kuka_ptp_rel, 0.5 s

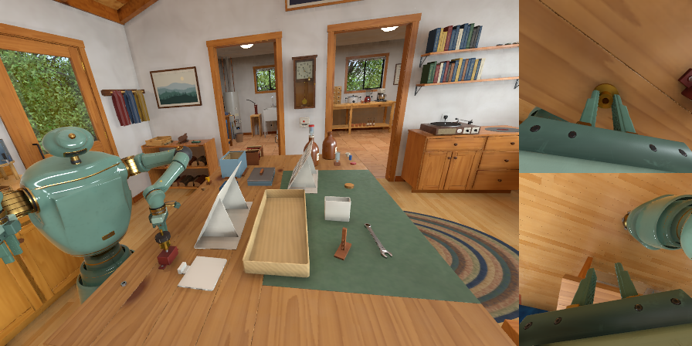R joints 125 83 -82 142 163 -132 -120, 320 -316 194, 0 0 -100, -78 63 0, 33. L joints 116 31 -116 115 114 -79 146, 453 117 20, 0 -1 -100, 66 -75 1, 23. Torso joints 213. Base. Camera 1321 -392 630, -48 80 -36, 87 49 -8

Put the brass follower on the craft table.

L: PTP_REL {A1 -0.05, A2 -0.05, A3 0.01, A4 -0.14, A5 0.07, A6 -0.03, A7 -0.13}
L: GRIP(49.6)
